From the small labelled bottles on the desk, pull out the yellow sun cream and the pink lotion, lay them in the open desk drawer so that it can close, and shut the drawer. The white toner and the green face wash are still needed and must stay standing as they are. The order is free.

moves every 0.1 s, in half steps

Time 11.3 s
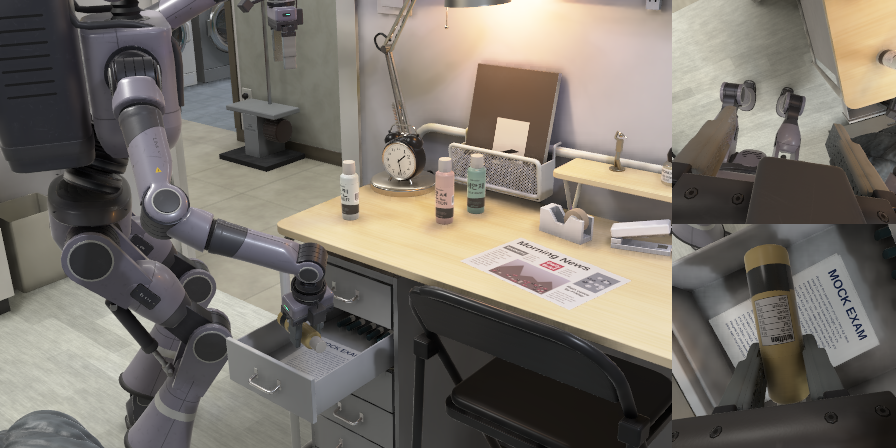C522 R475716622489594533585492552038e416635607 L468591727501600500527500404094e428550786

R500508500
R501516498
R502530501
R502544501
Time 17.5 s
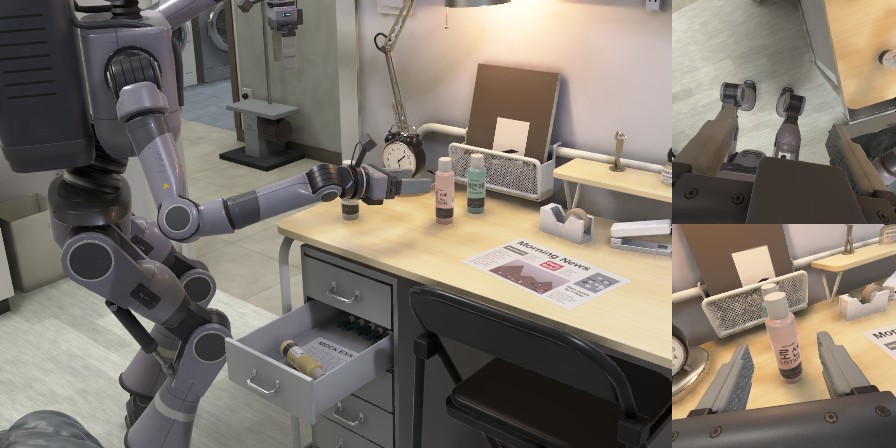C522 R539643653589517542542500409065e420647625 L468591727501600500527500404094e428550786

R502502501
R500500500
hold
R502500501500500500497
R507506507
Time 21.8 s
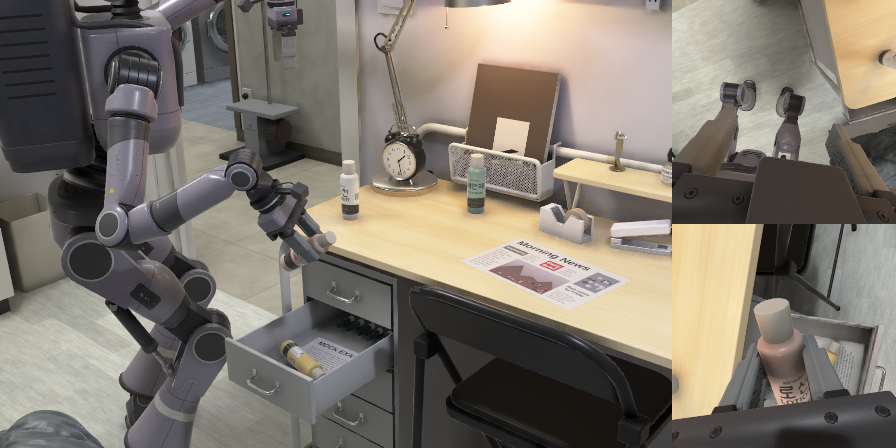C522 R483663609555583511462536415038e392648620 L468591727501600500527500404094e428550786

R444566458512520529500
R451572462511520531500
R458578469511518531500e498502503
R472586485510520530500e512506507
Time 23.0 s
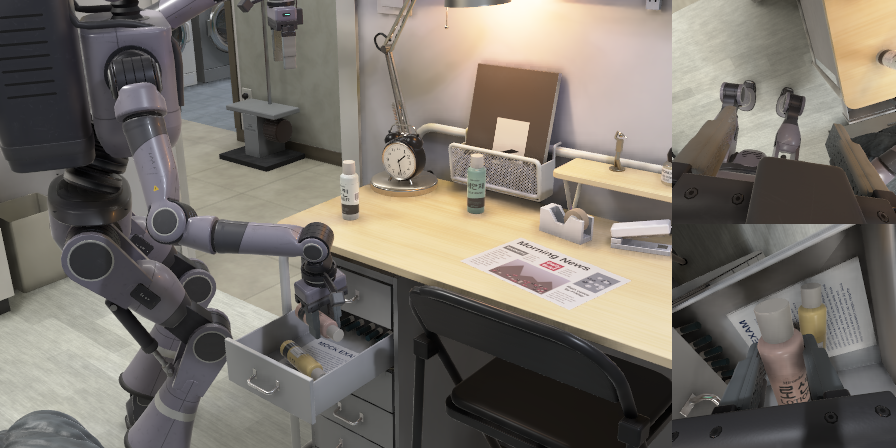C522 R485709619502598519417512446038e415647624 L468591727501600500527500404094e428550786

R537538540502502504500e545494512
R523530524e527492503
R512520510
hold
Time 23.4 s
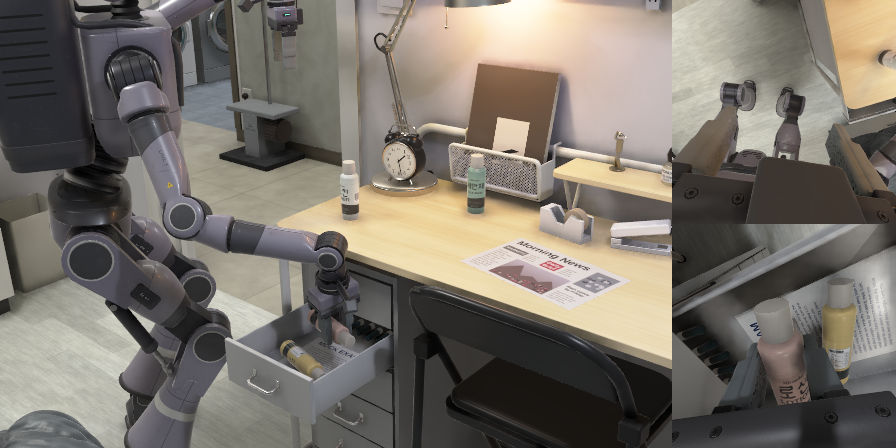C522 R491717625500598520416511447038e422646626 L468591727501600500527500404094e428550786

hold
hold
hold
R500506500
R502516501
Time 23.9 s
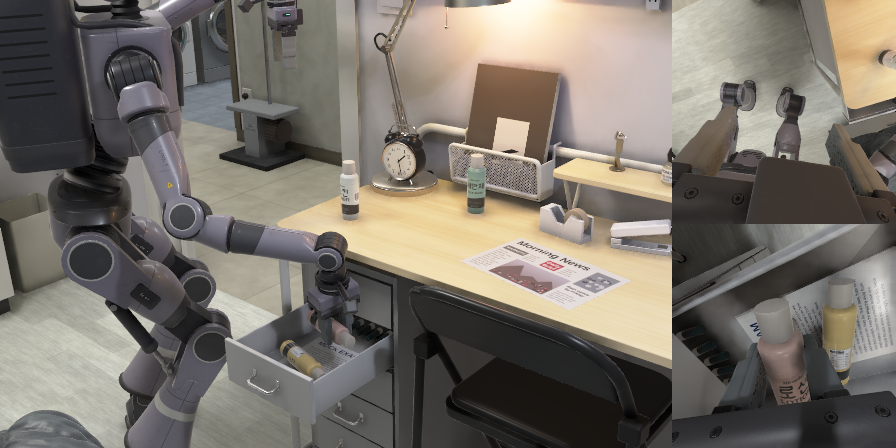C522 R491717625501598520416511447038e422646626 L468591727501600500527500404094e428550786

R504532505
R507542504
R507550504
R506552506
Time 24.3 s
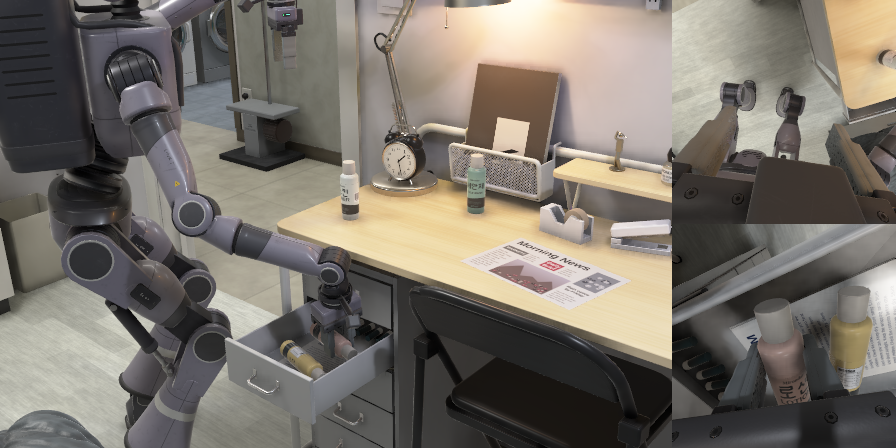C522 R492726626500598521416511447038e427646629 L468591727501600500527500404094e428550786

R504542505
R503528502e524490503
R503520499e519490500
R501514498
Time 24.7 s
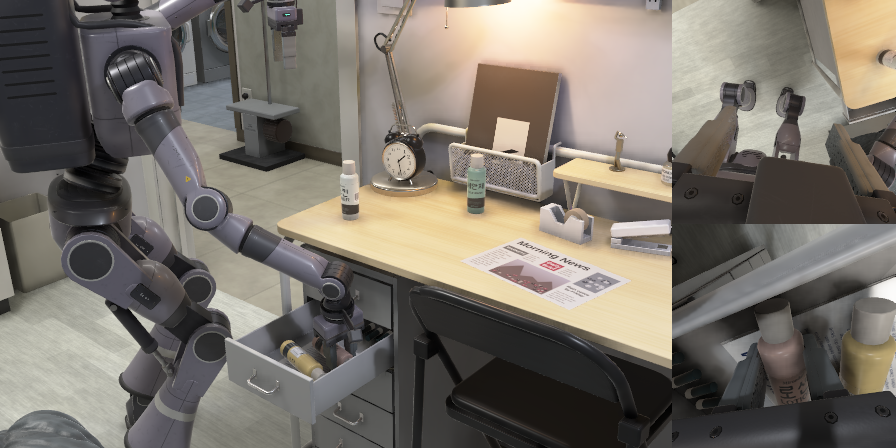C522 R492734626500598520416511447038e432644631 L468591727501600500527500404094e428550786

hold
hold
hold
R499504502
R499504502502502501514
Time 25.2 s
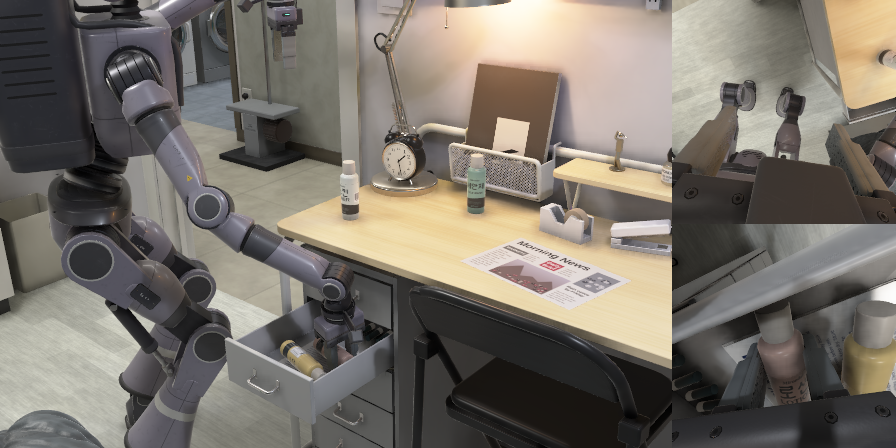C522 R493734626501598520416511447038e433643631 L468591727501600500527500404094e428550786

hold
R497502501
hold
hold
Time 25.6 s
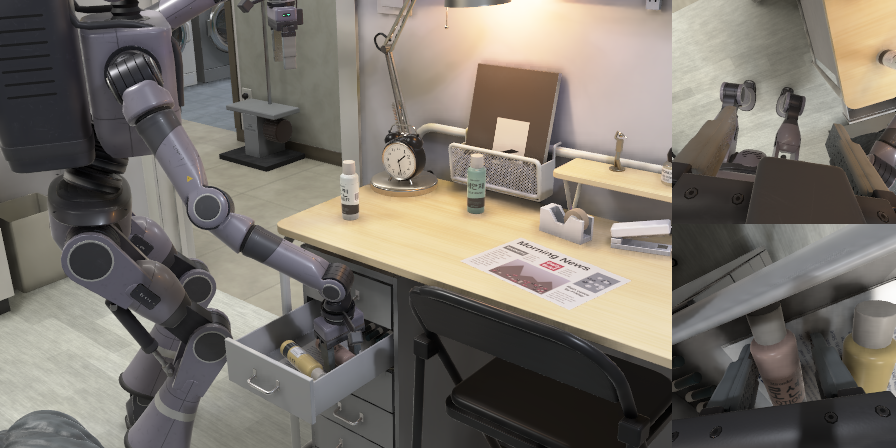C522 R493734626501598520415511448052e433643631 L468591727501600500527500404094e428550786

R499500502
R499500502
R499492502
R498480499501500498500
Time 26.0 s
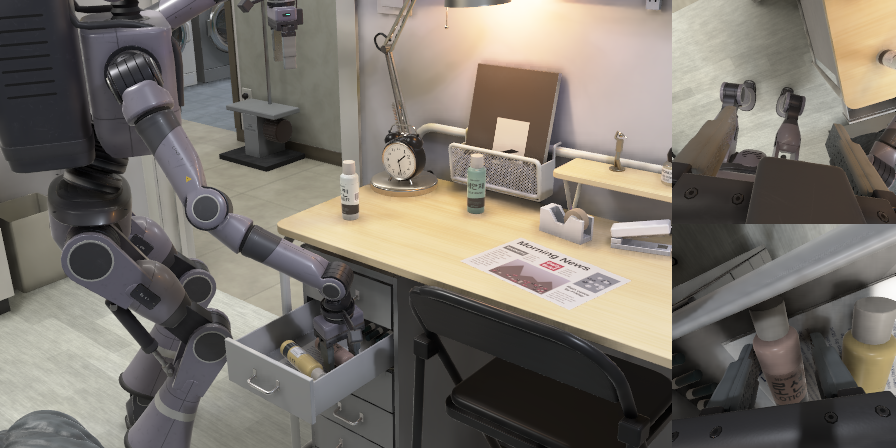C522 R493734627501598521415511448052e432644631 L468591727501600500527500404094e428550786

R497462493505502496500
R493448489509504494460
R487434475513508487460
R480428464518512483460e428506460
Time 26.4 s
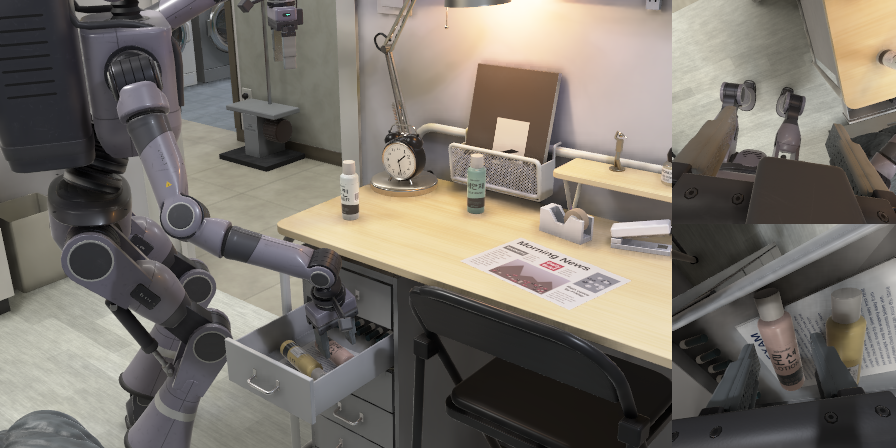C522 R491720622510596528414522453052e421645624 L468591727501600500527500404094e428550786

R471434451522514481500e430502465
R465444440522514481500
R458460436522514481466
R450470433523514479500
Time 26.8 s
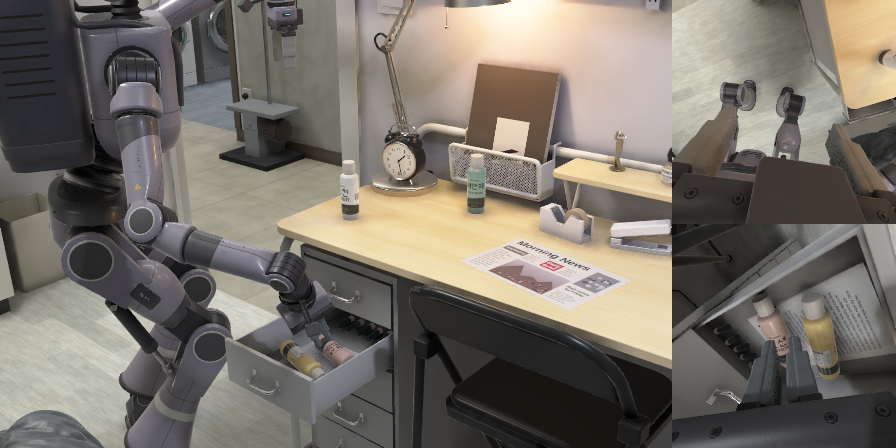C522 R482709609527587541415542468012e406645616 L468591727501600500527500404094e428550786

R445484433523514479500
R445498433520514479500
R443516436519512481500
R445530442518512483500
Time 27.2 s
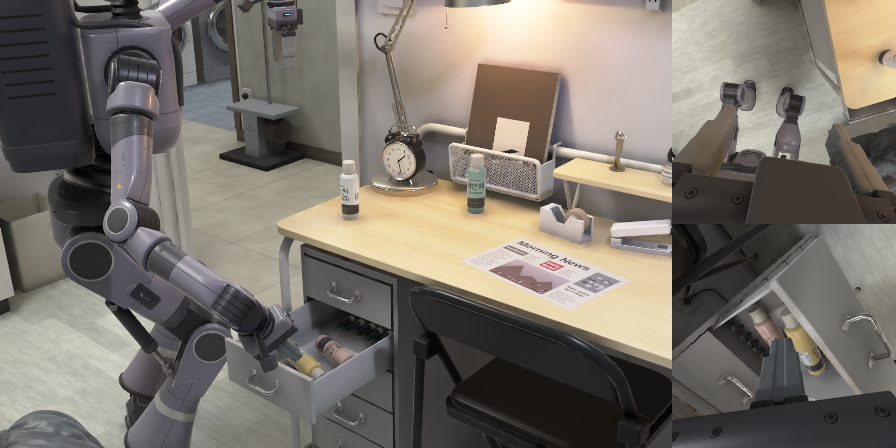C522 R470709594544574550420558485000e398643613 L468591727501600500527500404094e428550786

R459546456511508490500
R473558469505502496500
R486558484
R499550502
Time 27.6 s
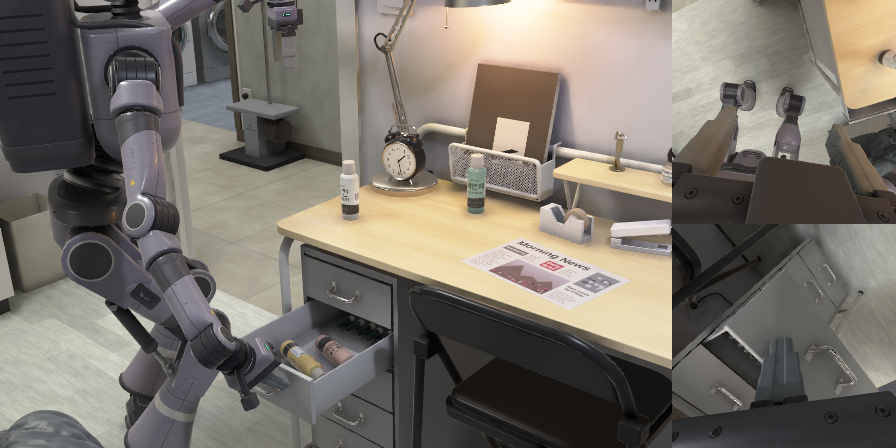C522 R465721589549570552422562490000e408640610 L468591727501600500527500404094e428550786

R509534513
R514514518499502502500
R520504524
R526502530
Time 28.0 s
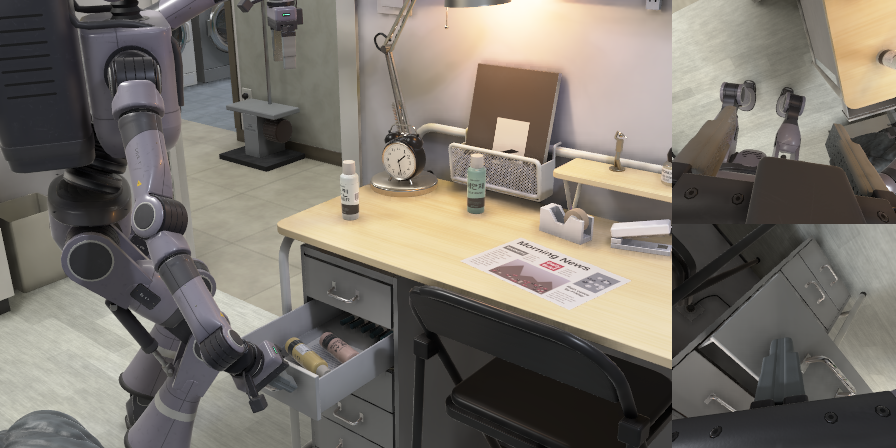C522 R469724593549571552422561490000e411641612 L468591727501600500527500404094e428550786

R538500538e494524529
R547500549
R559500561
R565500566
